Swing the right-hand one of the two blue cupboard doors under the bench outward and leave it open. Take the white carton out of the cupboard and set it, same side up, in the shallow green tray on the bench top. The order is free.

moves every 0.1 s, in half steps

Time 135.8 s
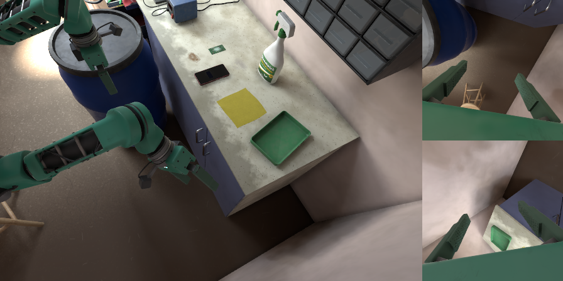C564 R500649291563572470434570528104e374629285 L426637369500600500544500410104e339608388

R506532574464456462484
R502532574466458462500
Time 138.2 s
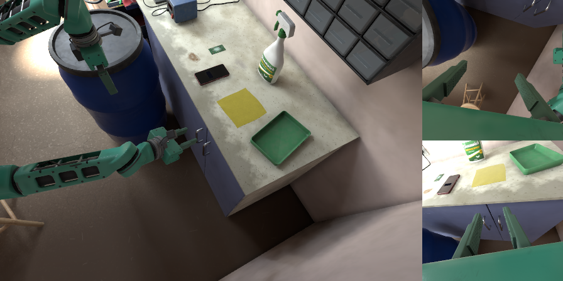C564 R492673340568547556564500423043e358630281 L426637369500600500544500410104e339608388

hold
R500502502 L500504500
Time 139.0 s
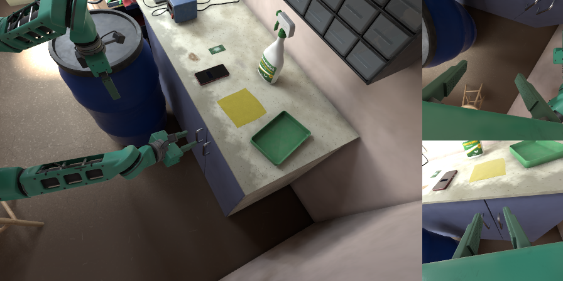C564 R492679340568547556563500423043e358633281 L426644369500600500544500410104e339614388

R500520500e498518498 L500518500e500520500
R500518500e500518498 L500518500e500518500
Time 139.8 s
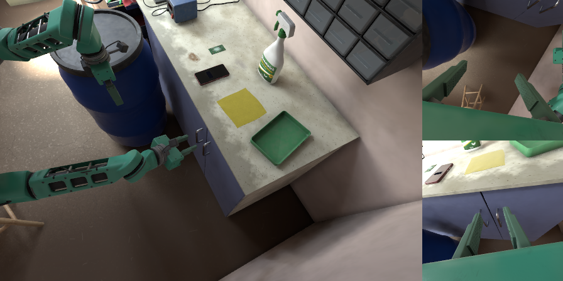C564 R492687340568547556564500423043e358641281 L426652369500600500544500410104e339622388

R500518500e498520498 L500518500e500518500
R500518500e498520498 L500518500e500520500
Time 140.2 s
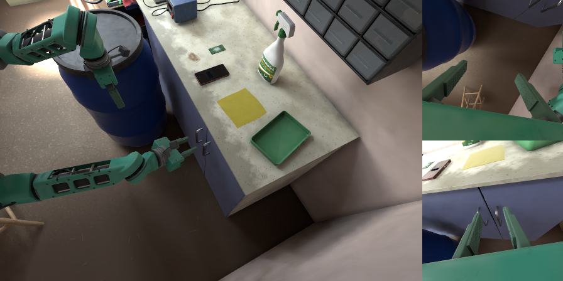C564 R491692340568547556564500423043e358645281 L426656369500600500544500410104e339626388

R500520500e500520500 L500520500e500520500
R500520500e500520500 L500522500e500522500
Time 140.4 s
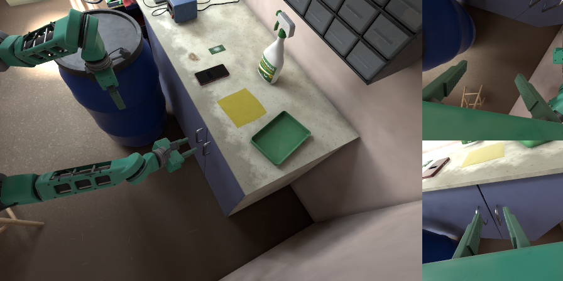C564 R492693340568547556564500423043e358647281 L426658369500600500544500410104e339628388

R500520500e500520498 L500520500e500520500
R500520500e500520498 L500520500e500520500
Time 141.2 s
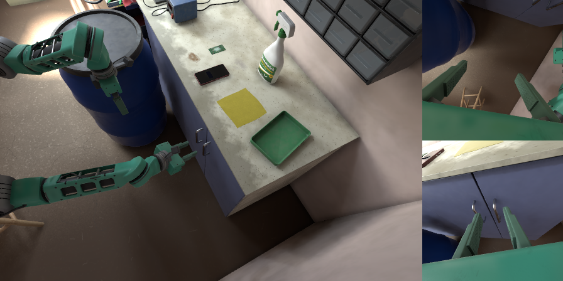C564 R491701340568547556563500423043e358655281 L426666369500600500544500410104e339636388

R500518500e500518498 L500516500e500516500
R500518500e500518500 L500518500e500518500
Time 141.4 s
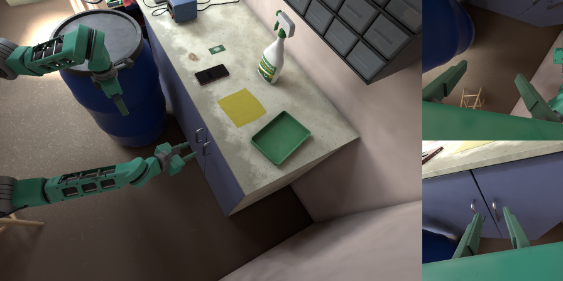C564 R491703340568547556563500423043e358657281 L426668369500600500544500410104e339638388

R500520500e500518500 L500520500e500520500
R500516500e500518500 L500518500e500518500
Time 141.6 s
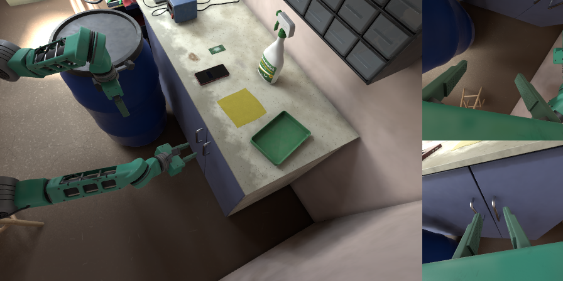C564 R492705340568547556564500423043e358659281 L426670369500600500544500410104e339640388

R500518500e500518500 L500518500e500518500
R500516500e498518498 L500516500e500516500
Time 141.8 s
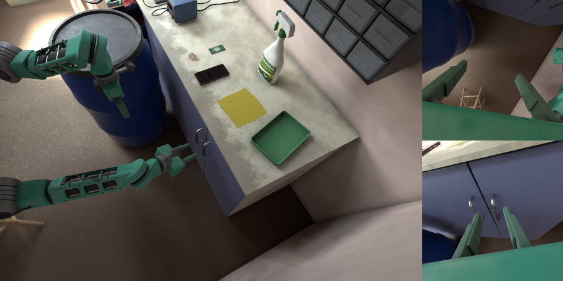C564 R491707340568547556564500423043e358660281 L426671369500600500544500410104e339642388

R500518500e500518500 L500518500e500518500
R500518500e500518500 L500518500e500518500
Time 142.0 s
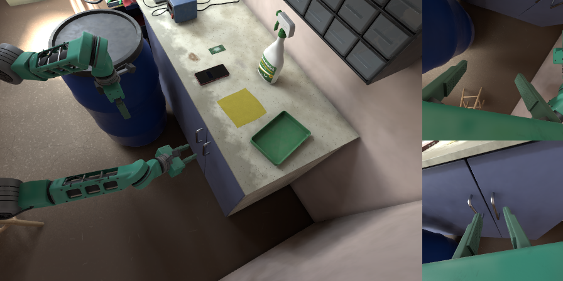C564 R492709340568547556564500423043e358662281 L426673369500600500544500410104e339643388

R500520500e500518500 L500520500e500520500
R500518500e500518500 L500518500e500518500
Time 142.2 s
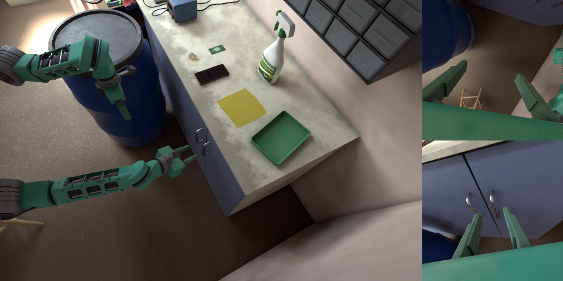C564 R492711340568547556563500423043e358664281 L426675369500600500544500410104e339645388

R500518500e500518500 L500518500e500518500
R500516500e500518500 L500516500e500518500
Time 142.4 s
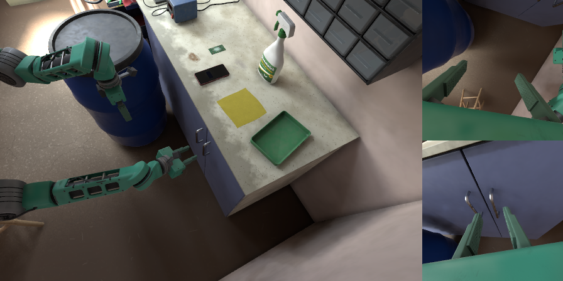C564 R491712340568547556564500423043e358666281 L426677369500600500544500410104e339647388

R500518500e500518500 L500518500e500518500
R500516500e500518500 L500516500e500516500
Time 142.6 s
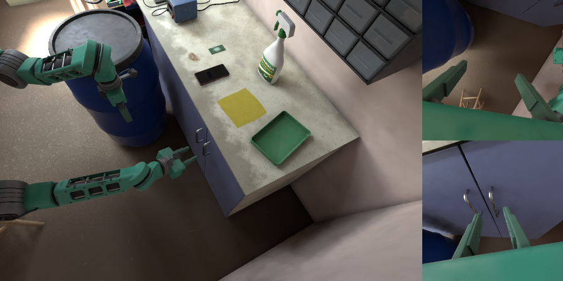C564 R492714340568547556564500423043e358668281 L426679369500600500544500410104e339649388

R500518500e500518500 L500518500e500516500
R500516500e500516500 L500516500e500518500
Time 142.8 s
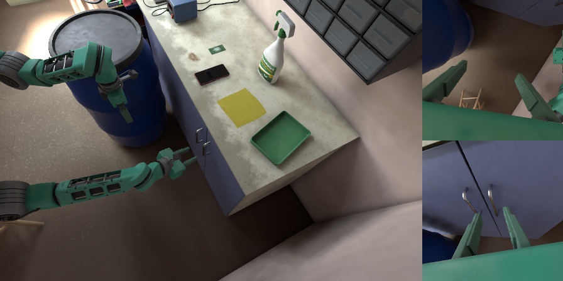C564 R492716340568547556564500423043e358670281 L426680369500600500544500410104e339651388

R500518500e500516500 L500518500e500518500
R500516500e500516500 L500516500e500516500
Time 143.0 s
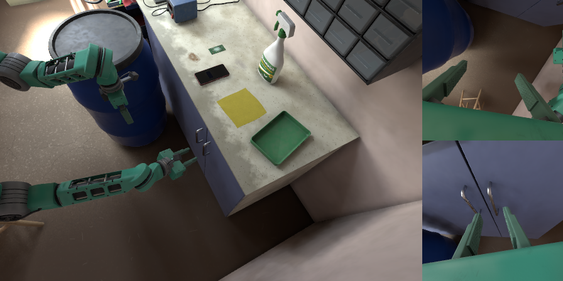C564 R492718340568547556563500423043e358671281 L426682369500600500544500410104e339653388

R500516500e500516500 L500516500e500516500
R500514500e500516500 L500514500e502514500
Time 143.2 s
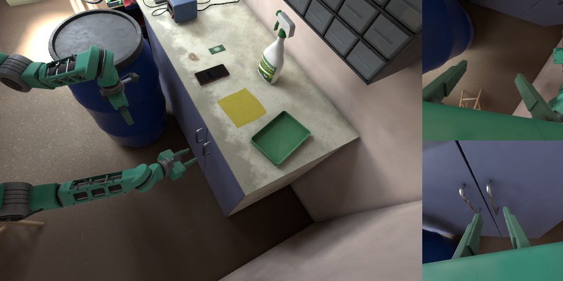C564 R492719340568547556564500423043e358673281 L426684369500600500544500410104e339654388

Re498514498 Le502510498
Re498510498 Le502506498
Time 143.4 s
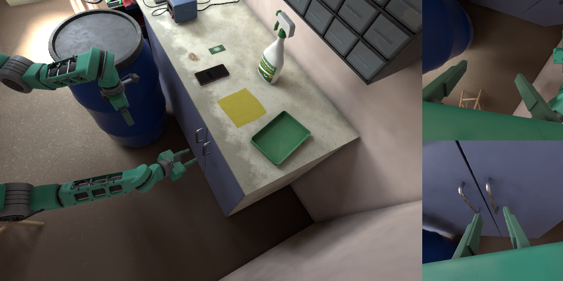C564 R492720340568547556563500423043e358674281 L426684369500600500544500410104e339655388

Re498506498 Le502502500
hold
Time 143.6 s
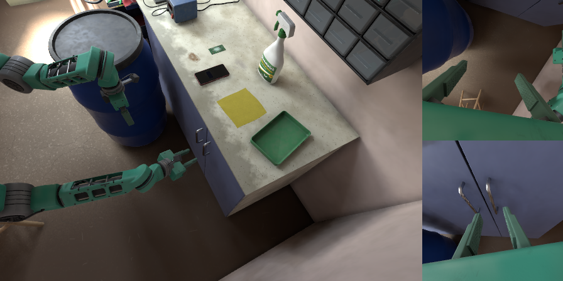C564 R491720340568547556563500423043e358675281 L426684369500600500544500410104e340656388

hold
R504502502e502514500
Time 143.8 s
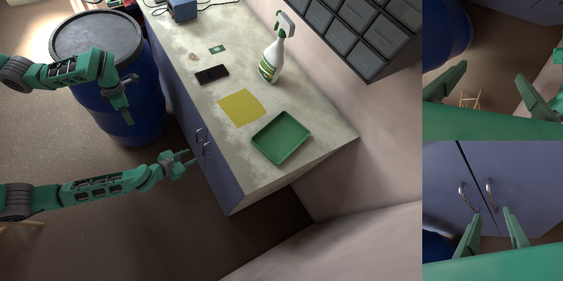C564 R491720340568547556563500423043e358675281 L426684369500600500544500410104e340656388

R513512511e516518503
R527520520
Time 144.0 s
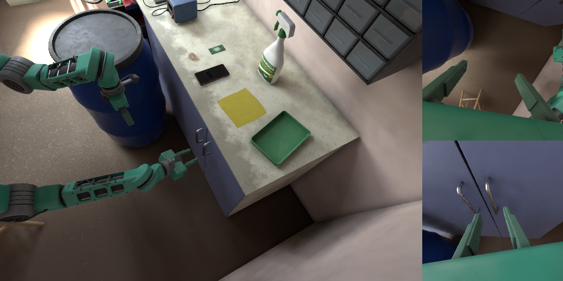C564 R493721341568547556564500423043e359677281 L425684369500600500544500410104e340656388

R536526528
R540532530
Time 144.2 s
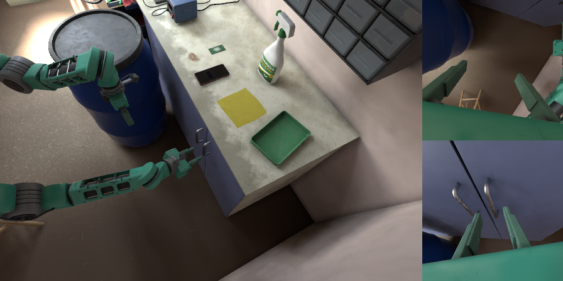C564 R497724344568547556564500423043e363679282 L426684369500600500544500410104e340656388

R538532530
R536530528500500500460
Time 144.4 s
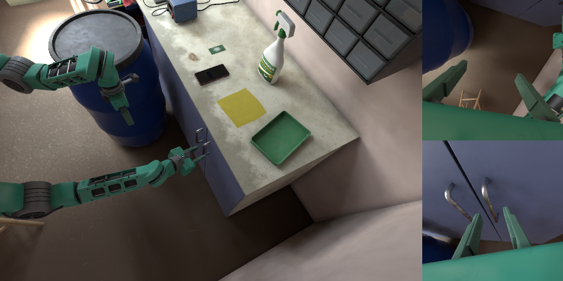C564 R501727348568547556564500423043e368680283 L426684369500600500544500410104e340656388

R531526524500500500460
R525520518500502500460
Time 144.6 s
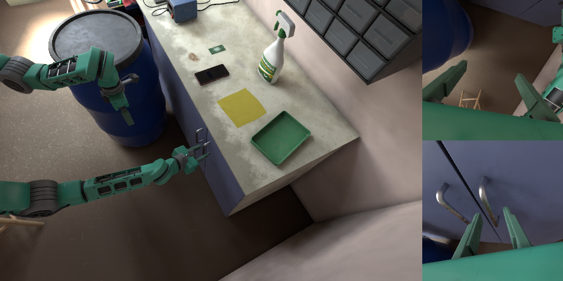C564 R504729350568547556564500423043e373681285 L426684369500600500544500410104e340656388

R514512509
R502506502500500500500
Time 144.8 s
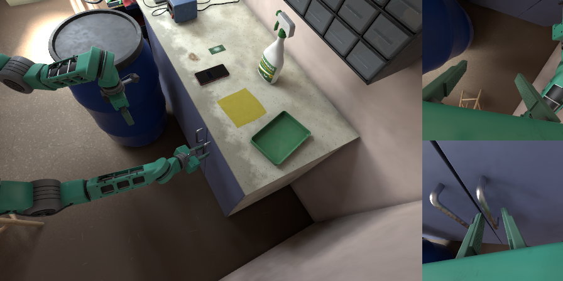C564 R506731351569547556563500422031e375681285 L426684369500600500544500410104e340656388

R498500500500500500465
hold
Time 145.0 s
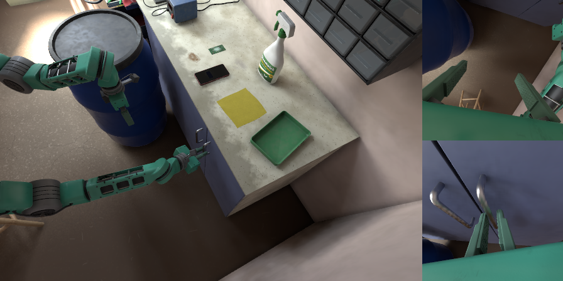C564 R505731351568547556563500422018e375681285 L426684369500600500544500410104e340656388

hold
hold
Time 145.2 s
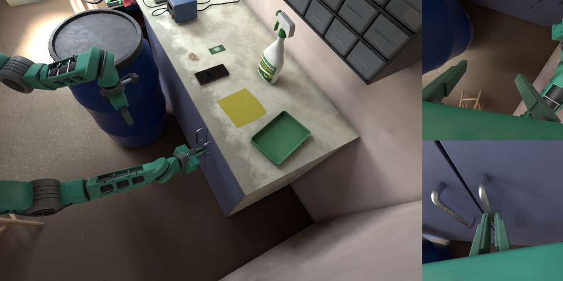C564 R505731351568547556563500422010e375681285 L425684369500600500544500410104e340656388

hold
R487496483500496500500
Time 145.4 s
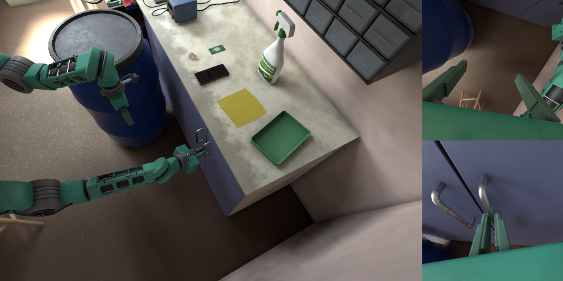C564 R505731351568547556563500423010e375681285 L426684369500600500544500410104e340656388

R470496468500494500500
R455496451500492500500
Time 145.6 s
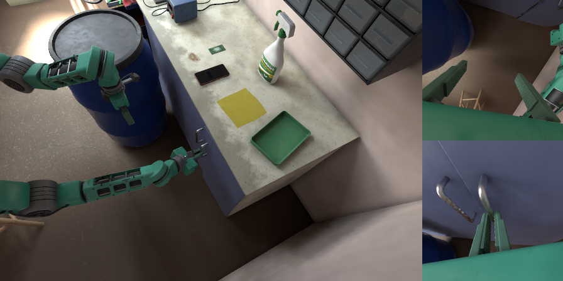C564 R501731348566547558566500425010e371681284 L426684370500600500544500410104e340656388

R445496441500492498500
R442496428500492498500
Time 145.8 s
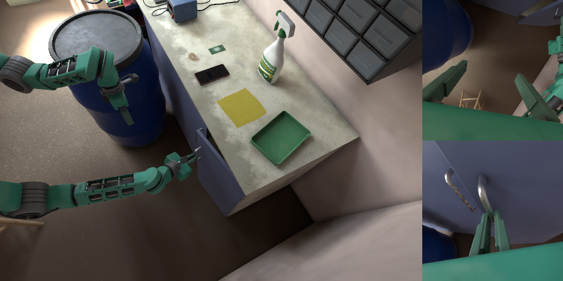C564 R494731342564547561569500428010e365681283 L425684369500600500544500410104e340656388

R443496420500492500500
R447496413500490500500
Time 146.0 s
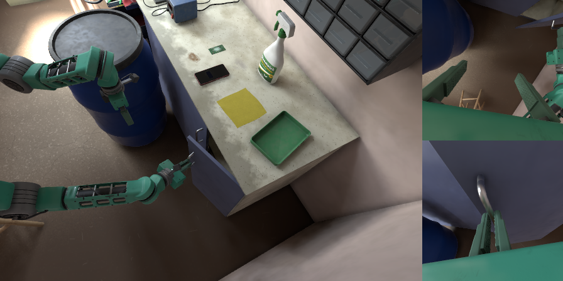C564 R487731335561547564572500431010e358680283 L425684369500600500544500410104e340656388

R453498409500490500500
R460498405500490500500
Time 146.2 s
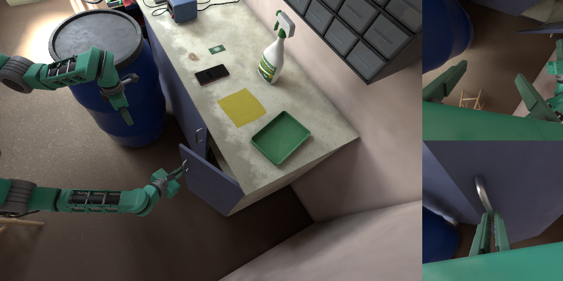C564 R482731328559546566575500433010e354679285 L425684369500600500544500410104e340656388

R468498402498490500500
R476498400498490500500
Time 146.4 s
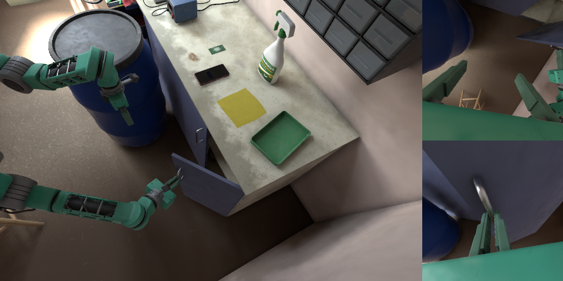C564 R477731316555546570578500438010e352678289 L425684369500600500544500410104e340656388

R482498399498492502500
R490498395500492502500
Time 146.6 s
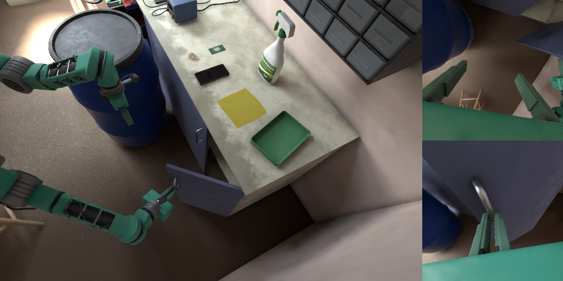C564 R474731306552547572581500441010e355678292 L425684369500600500544500410104e340656388

R498498396500490500500
R506498396500490500500
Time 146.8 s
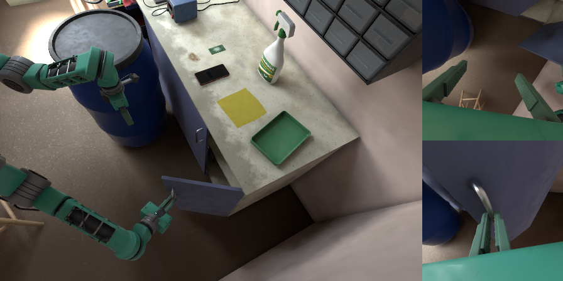C564 R473731296549546574584500445010e361680293 L425684369500600500544500410104e340656388

R514498397498490500500
R522498395498490500500
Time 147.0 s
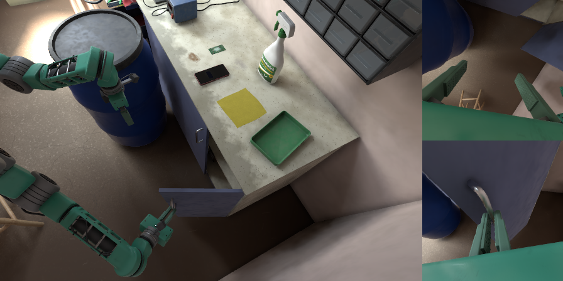C564 R474731285545546576586500449010e368681291 L425684369500600500544500410104e340656388

R528498397498490500500
R534498404498490502500
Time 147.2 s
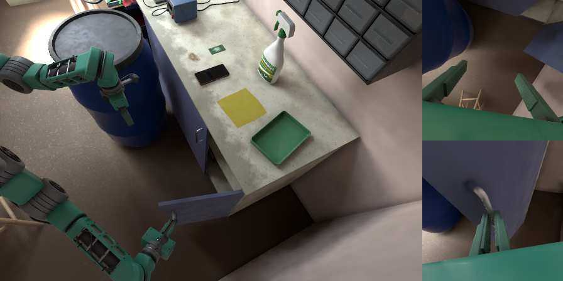C564 R476731275542546578588500452010e376681285 L425684369500600500544500410104e340656388

R537498414500492502516
R532498434500494500500
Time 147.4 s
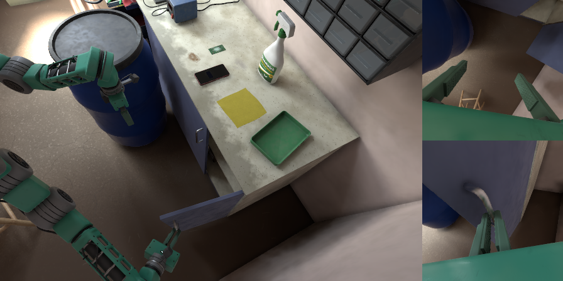C564 R480731266539546579590500456010e384680278 L425684369500600500544500410104e340656388

R525498455500496500500
R513500479
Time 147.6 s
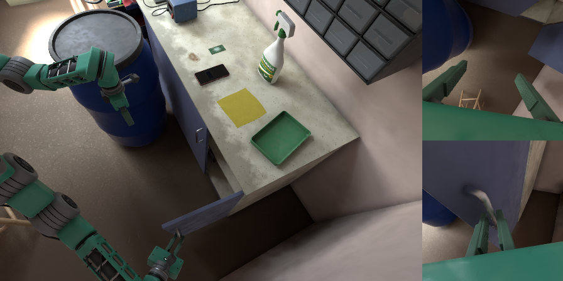C564 R482730262538546580590500457021e389680274 L426684369500600500544500410104e340656388

R504502494
R498502500
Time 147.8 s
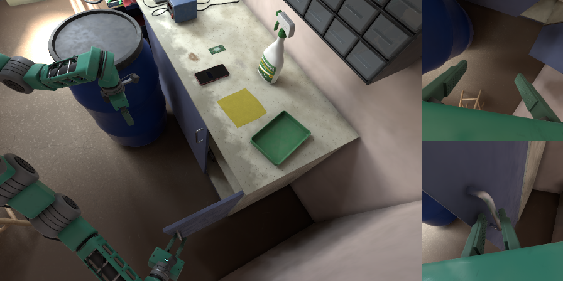C564 R483731262538547580590500457026e390679273 L426684369500600500544500410104e340656388

hold
hold
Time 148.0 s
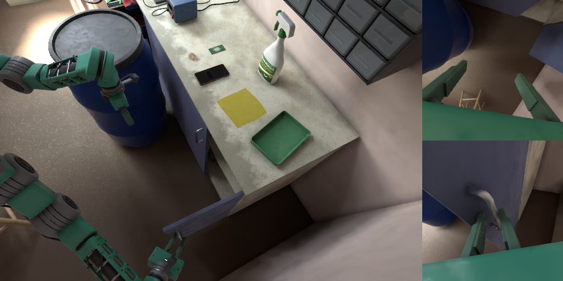C564 R482731262538547580590500457026e390679273 L426684369500600500544500410104e340656388

hold
hold
hold
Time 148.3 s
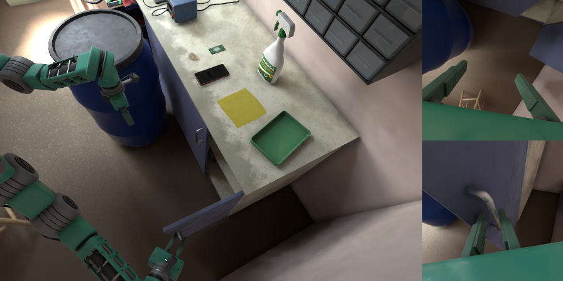C564 R482730262538547580590500457026e389679273 L426684369500600500544500410104e340656388

R489500479 L502496502500500498500
R476500459500500500503 L504492502500500496500
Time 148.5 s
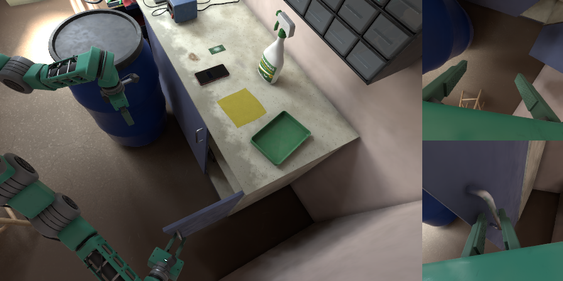C564 R482731261538547580590500457026e390679273 L426684369500600500544500410104e340656388

R463502448502506498500 L504486500500500494500
R449504453504512496500 L506480500501500490500
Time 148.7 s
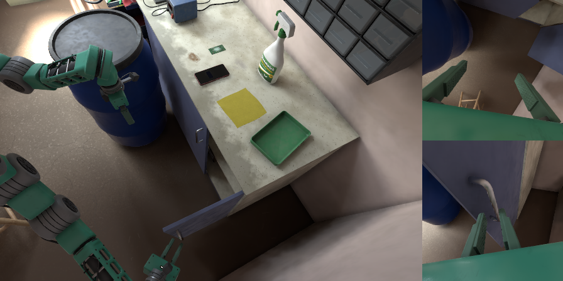C564 R478730255540546579589500455027e389679271 L426683369503600500544499410104e339656388

R432508468508520494500 L508472502501500486500e498514500
R421508483510528493500 L510466507501500484500e498516500
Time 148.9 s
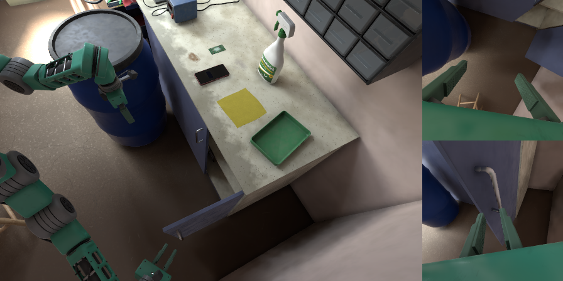C564 R472731251546543578586499450029e385680273 L427680369507600500544497410104e339658388

R428506504512532493500e462512538 L512462507501500482500e500518500
R445502521513534491504e443504581 L516458505501500480500e500508500
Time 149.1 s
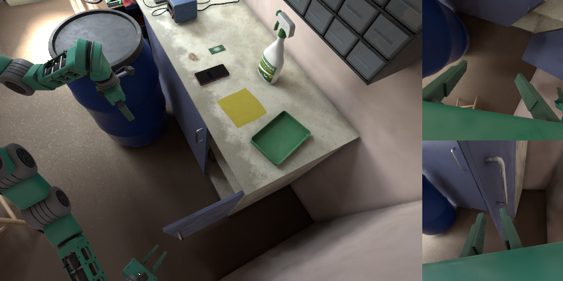C564 R464732251555539574580500440029e379681280 L428676370513599501544495410104e339659388

R462500536511536489500e465502554 L518456503501500480500e502516498
R469502550511536489504 L516456505501500480500e504518498
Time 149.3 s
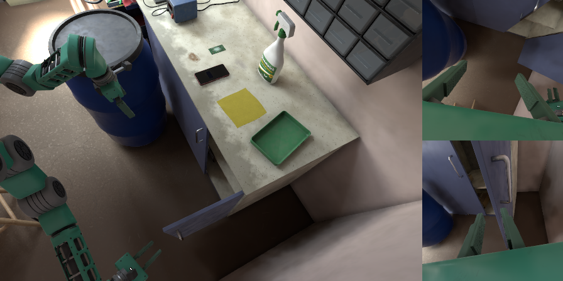C564 R460732254565534568572499431033e373680289 L430672370520598501544492410104e339661387

R479500557509534488500 L514458505501500480500e500512500
R480502563509534488500 L514464505501500482500e496504500
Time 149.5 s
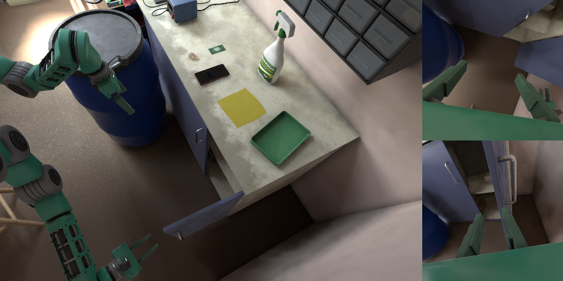C564 R457732260574529560563499422037e368679299 L432668371527596501543489410104e339662387

R485498557509532488500 L512466505501500484500
R487498551509528490504 L510472503499500486500
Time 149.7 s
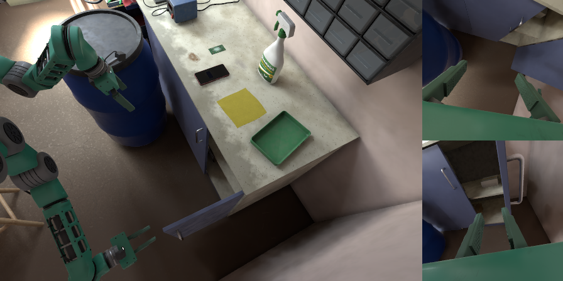C564 R455732266582524552554499416037e363676308 L433664371533594502542487410104e339662387

R492498538506522492500 L506482500
R492500526504516494500 L506488500500500494500
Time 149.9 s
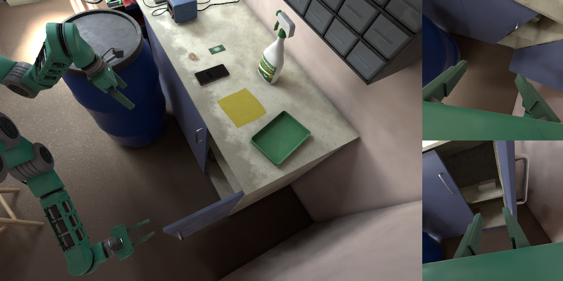C564 R454732270587521545546500411041e360674314 L433662372536593501542485410104e339663387

R495500512
L502498498
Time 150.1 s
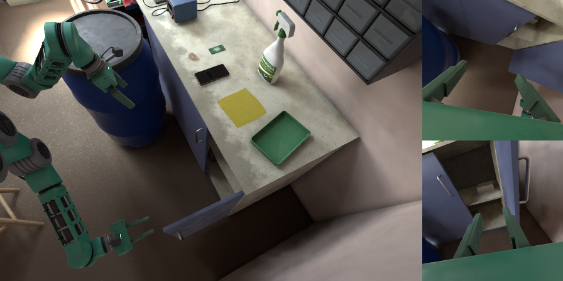C564 R454732272588520542543500410041e358672317 L434661372537593502541485410104e339663387

L500498498
hold
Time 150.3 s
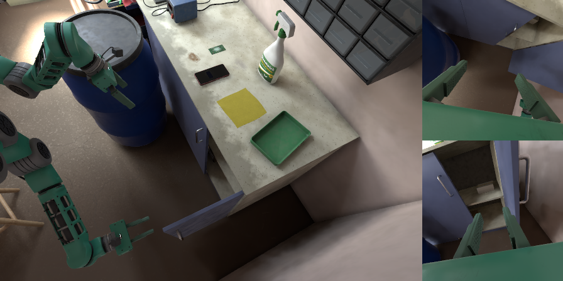C564 R454732272588520542543500410041e358672317 L434661371538593501541485410104e339663387

hold
B500500503
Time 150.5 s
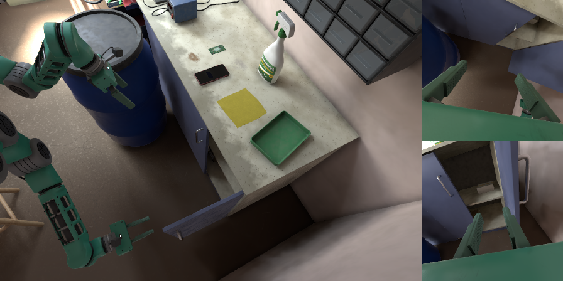C564 R454732272588520543543500410041e358672317 L434661371538593501541485410104e339663387

B499499510
B499497522
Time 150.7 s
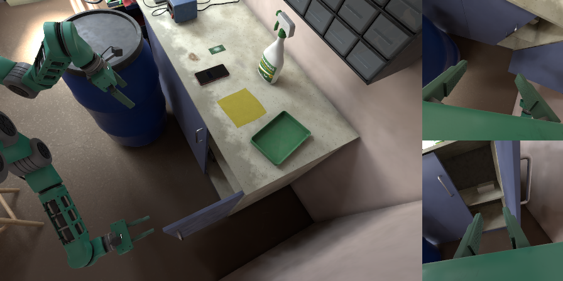C564 R454732273588520544544500410041e359672317 L433661372537593502542485411104e339663387

B498495534
B497493545
